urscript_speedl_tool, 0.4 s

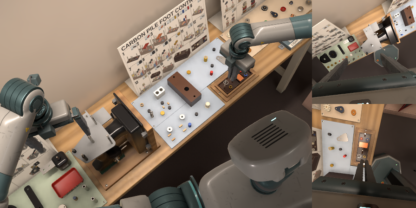R 206 1161 677, 0 100 0, 64 0 -76, 7. L -338 861 321, 0 100 0, 94 0 33, 128. Base. Camera 1260, -8 90 44, 100 9 0

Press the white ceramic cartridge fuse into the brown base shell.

speedl(in_tool([0.000, 0.001, 0.085, 0.00, -0.01, 0.01]), a=5) # right
rq_move(255) # right
speedl(in_tool([0.000, 0.000, 0.000, 0.00, 0.00, 0.00]), a=5) # left
rq_move(0) # left
set_base([0.000, 0.000, 0.000])
